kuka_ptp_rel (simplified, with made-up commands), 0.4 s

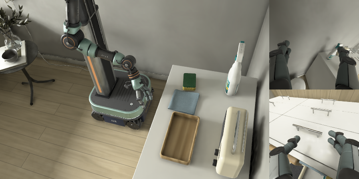R joints -19 13 94 -18 -49 -80, 402 -402 143, 46 -38 -80, 0 90 -43, 78, tips 0 -48 146, 12 47 146, -12 47 147. L joints 20 17 95 62 -45 69, 700 210 538, 84 -52 -17, -46 -83 32, 126, tips 0 75 145, 12 -74 147, -12 -74 147. Torso joints 799. Camera 751 -1170 1275, -30 57 -77, 94 33 -12

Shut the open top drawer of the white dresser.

END
